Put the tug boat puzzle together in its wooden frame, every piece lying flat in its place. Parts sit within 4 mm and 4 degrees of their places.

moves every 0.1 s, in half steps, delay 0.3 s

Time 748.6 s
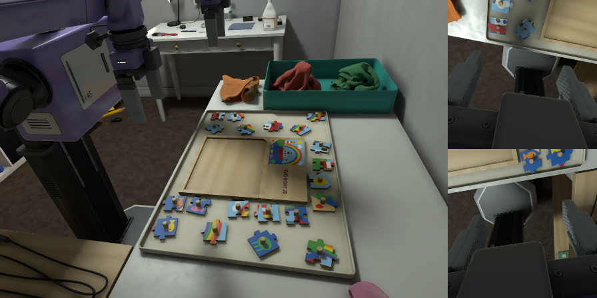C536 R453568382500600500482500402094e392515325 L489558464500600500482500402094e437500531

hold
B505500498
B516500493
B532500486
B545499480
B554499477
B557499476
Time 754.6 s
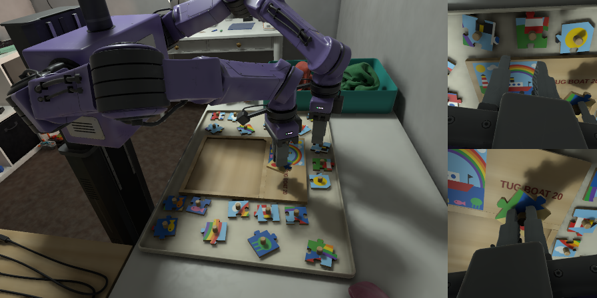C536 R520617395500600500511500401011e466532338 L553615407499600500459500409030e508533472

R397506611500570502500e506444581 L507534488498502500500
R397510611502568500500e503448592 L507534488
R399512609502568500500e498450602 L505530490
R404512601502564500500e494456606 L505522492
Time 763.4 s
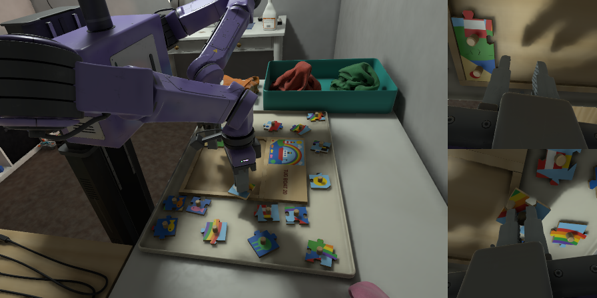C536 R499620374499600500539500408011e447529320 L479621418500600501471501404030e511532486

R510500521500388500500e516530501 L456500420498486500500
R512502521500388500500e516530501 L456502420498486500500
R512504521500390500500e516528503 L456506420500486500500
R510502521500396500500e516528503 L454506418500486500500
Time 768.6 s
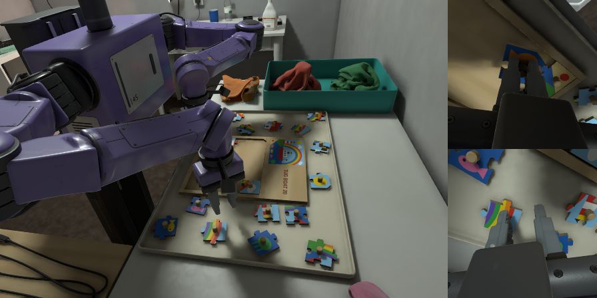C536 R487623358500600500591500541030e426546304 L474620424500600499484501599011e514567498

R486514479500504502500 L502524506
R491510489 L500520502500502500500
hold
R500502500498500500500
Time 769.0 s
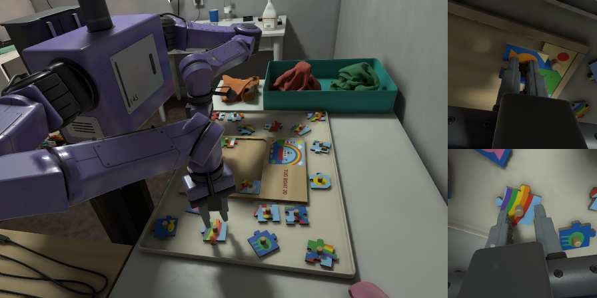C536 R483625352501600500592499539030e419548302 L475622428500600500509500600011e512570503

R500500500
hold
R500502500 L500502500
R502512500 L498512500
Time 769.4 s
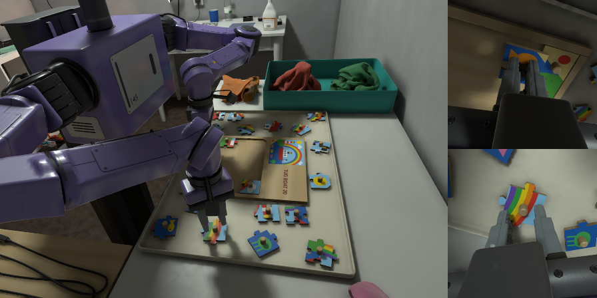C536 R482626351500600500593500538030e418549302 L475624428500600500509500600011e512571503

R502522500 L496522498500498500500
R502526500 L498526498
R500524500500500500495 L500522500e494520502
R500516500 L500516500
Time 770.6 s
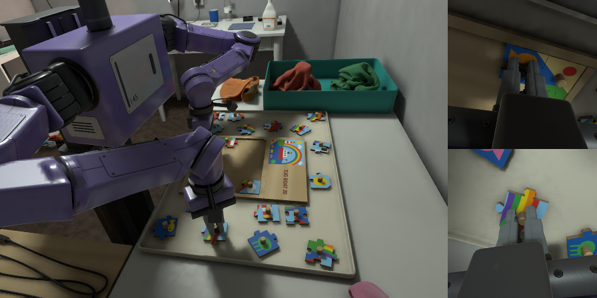C536 R482631351500600499593500538011e420550302 L475630428500600500508500600011e511576503

R516450529500502500500 L502464502500496500500
R528462550500504500500e551478514 L509458509500482500500e505470510
R539470567 L521466520500462500500e502470526
R544482580500504500500 L536478533500436500500e496472550
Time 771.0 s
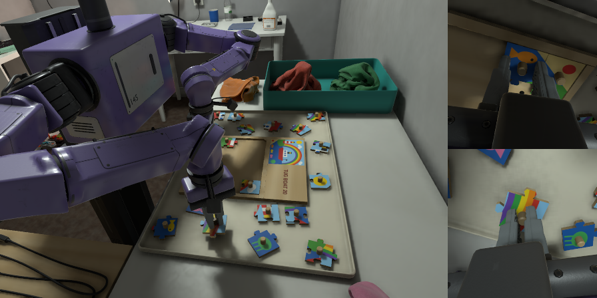C536 R483624352500600499593500538011e419548302 L475629427500600500508500600030e511575503

R547490588502506500500 L547488544500414500500e491468568
R551496590502506500500 L554492552500396500500e482468575
R551500592502506500500 L558496557500388500500e476470580
R551502592500506498500 L562498557500382500500e472470584
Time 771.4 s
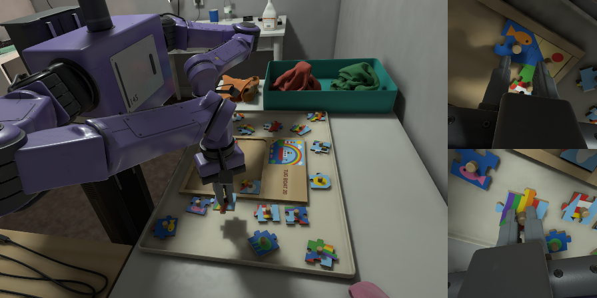C536 R491619367500600499594501535011e435542308 L480623433500600500472500596030e511568511

R549504590500506498500 L564500559500382500500e466474580
R548506584 L562500559500382500500e462480571
R542506575502504498500 L562504557502382500500e463484565
R532508557 L558510555502390500500e464490555
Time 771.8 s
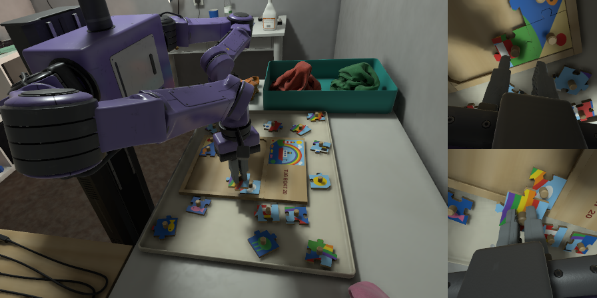C536 R500619383500600499595501531011e452539320 L491622443500600500415500553030e506563526

R521508538500504498500 L553514548500400500500
R513516519 L537516535500424500500
R506522506 L526516524500448500500
R502520500 L513512513502474500500
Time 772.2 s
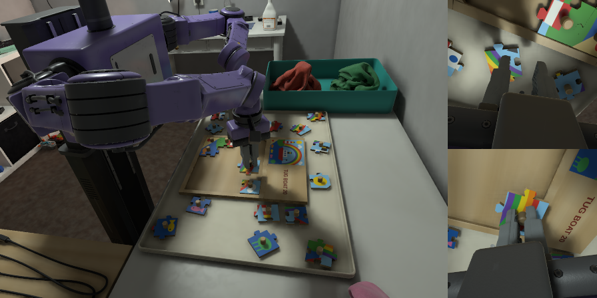C536 R506621395500600500596500529011e462540329 L502624454500600500401500484030e499560537

hold
hold
L500500500
hold
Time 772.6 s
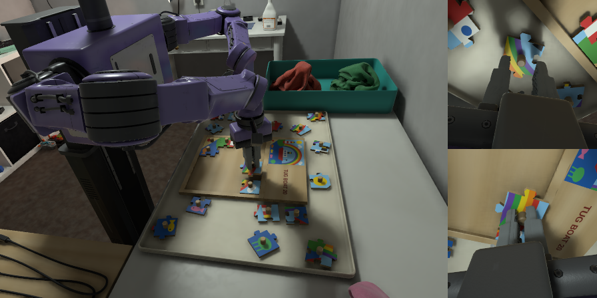C536 R507624396500600499596500528011e463541330 L505626457500600501408500461030e497560539

R498502500 L500502500
R500512500 L500512500
R500522500 L500522500
R500526500 L500528500
R500522500 L500524500500500500495
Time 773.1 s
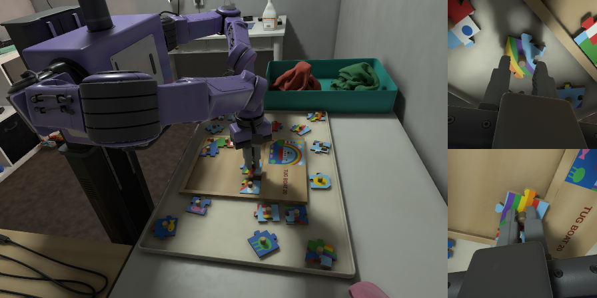C536 R507624396500600499596500528011e463541330 L505626457500600501408500462030e497560539

R500516500 L500516500
R500512500 L500506500498500500480
R500510500 L500504500
hold
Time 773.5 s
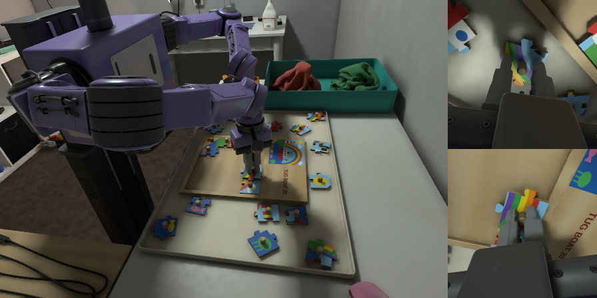C536 R507629396500600499596500528011e464543331 L506631457500600501408500462025e497562539

R500504498
R500502494
R500502496
hold
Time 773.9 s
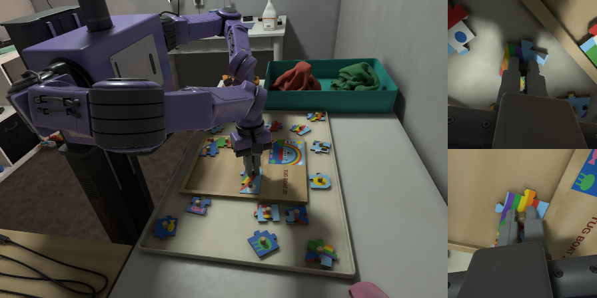C536 R507630396500600499596500528011e464544331 L506631457500600500408500462011e497562539

hold
R500502500500500500519 L500480500
R500498500 L498458498500502500500e500486500
R500480500 L496442480500518500500e513484483
R500462498 L491444455502538500500e533488458
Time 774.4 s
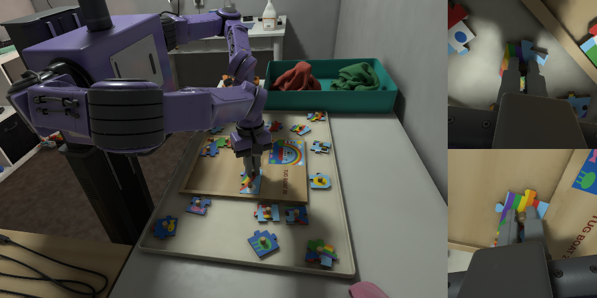C536 R507630396500600499596500529011e464544331 L506631457500600500408500462011e497561539

R507458483 L484456421500566500500e554492424
R517468459 L480472394500586500500e562502396
R531478430500502502500e474500468 L476484374500604500500e564510372
R543484407e469506462 L472488362500614500500e557518360
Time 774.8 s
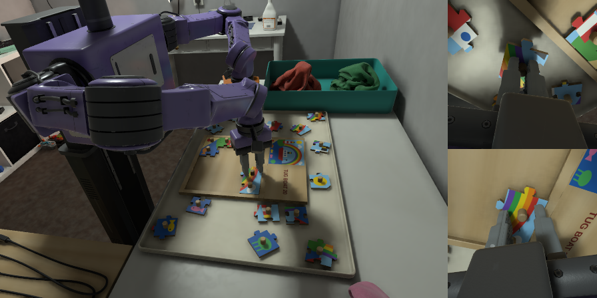C536 R507626395501600499596500528030e463542330 L505622452500600500403500476011e502559533

R549492389500504500500e465518461 L469496357498618500500e540528349
R553492380500504500500e467514463 L469498355498620500500e525534351
R556496374500504500500e472516470 L471504355498620500500e509538352
R556498374500504500500e480516478 L471508357498618500500e493544355
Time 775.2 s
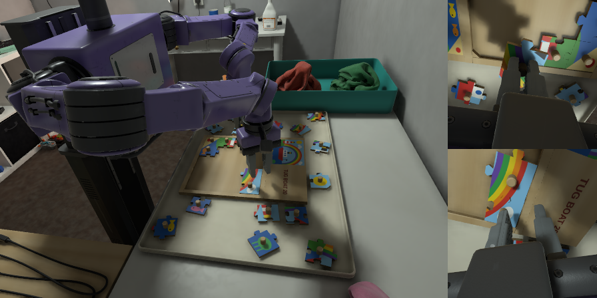C536 R513622382500600500596500528030e457542324 L500618429500600501409499541011e513561508

R556502374500504500500e485520485 L474512366498612500500e480546370
R556506376500504500500 L475512380496600500500e471544385
R551512384498504498500 L481512408496576500500e472534418
R546516397498504498500 L487512437496552500500e476526442
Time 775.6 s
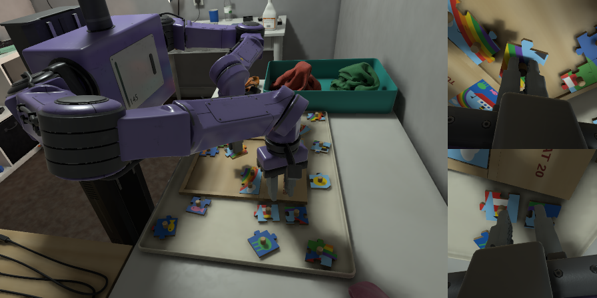C536 R524621360500600500597500525030e453545319 L495619403500600502462498592011e513568481

R536520423 L496518470498528500500e484524471
R526520448 L499524488
R514514475 L500520500
R507506490 L500510502
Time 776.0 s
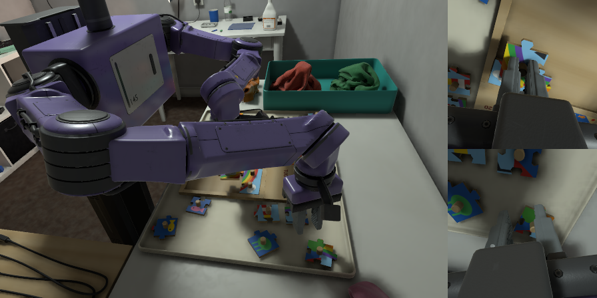C536 R533624339500600500597500523030e454550319 L492621387500600500507500600011e508574468

hold
R500500502
hold
R500502502 L500502500
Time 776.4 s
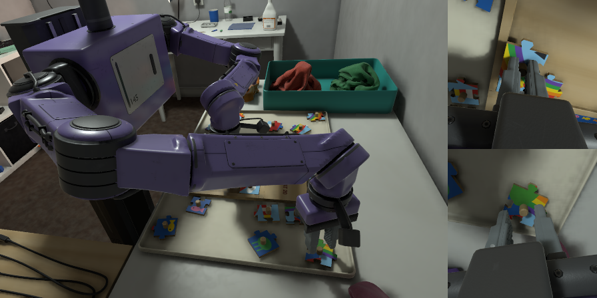C536 R535626334500600500597500523030e455551320 L492624386500600500509500600011e508575468

R502512500 L500512500
R502522498 L500524502
R502528498 L500526502500498500500
R502524500500500500495 L500522500
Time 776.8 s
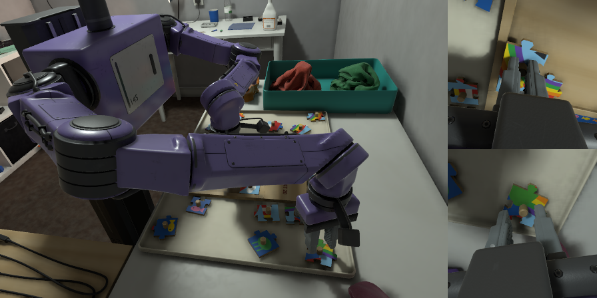C536 R535626334500600500597500522030e455551320 L492624386500600500509500600011e508575468

R500514500 L500516500
R500506500500500500482 L500514500
R498504500 L500510500
L500508500
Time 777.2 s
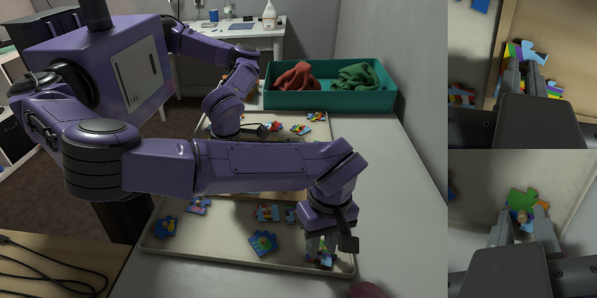C536 R536631334500600500597500522025e456553321 L492628386500600500508500600011e507578468

hold
R500504500
hold
hold
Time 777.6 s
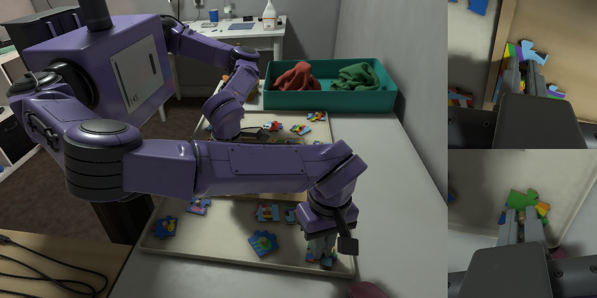C536 R536631334500600500597500522011e456554321 L492630386500600500508500600011e507578469

R500482500 L500502500500500500519
R498458504 L500498500
R491442519 L500480500e502494500
R477442544500498500500 L502462504e506484500
R460456575500496500500 L511458515e511480513
R448468600500494500500e483474489 L528466530e516482529
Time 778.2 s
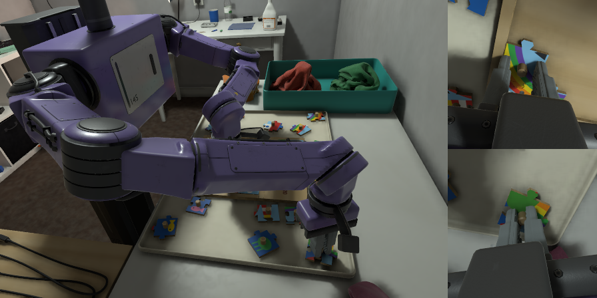C536 R536628334500600500597500522011e456552320 L492630386500600500508500600030e507578469

R439480620500494502500e488478495 L548476550e518490554
R434486631500492502500 L565484569e520494574
R431490637500492502500 L578490582e517498588
R429492639502492502500 L583490591e513498593
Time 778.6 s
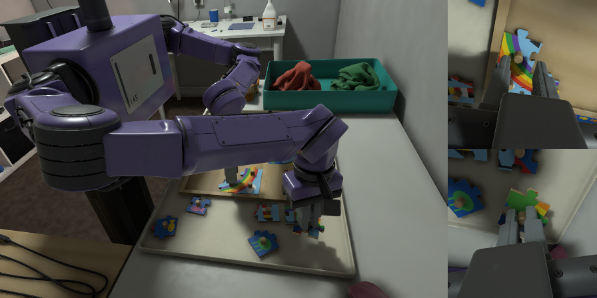C536 R528619348501600499597499525011e452545318 L495623389500600500508500600030e510575473

R429496639502492502500 L587492593e507498593
R429500637502492500500 L587494593e501500590
R429502639502492500500 L587498593e497496586
R429506639502492500500 L587498593e492498582
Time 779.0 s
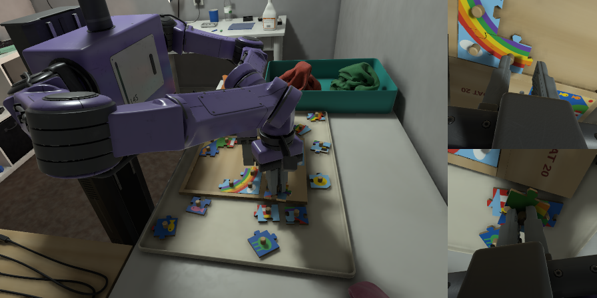C536 R515617372500600499596500530011e454541321 L509621405500600500508500600030e512575490

R427508639500492502500 L587502593e488500575
R430512635500492500500 L589504593e485502569
R434512627502494500500 L587508591e483504563
R441512614502494500500 L587510591e482504555
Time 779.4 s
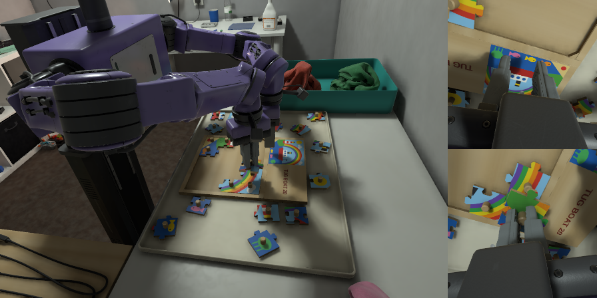C536 R502618397500600499594500534011e462537331 L525620422500600500508500600030e511575506

R455510587 L582514584e482504547
R469510560502496500500 L572518578e485504537
R484518531 L556520558e488506525
R493524512 L537520539e491508515
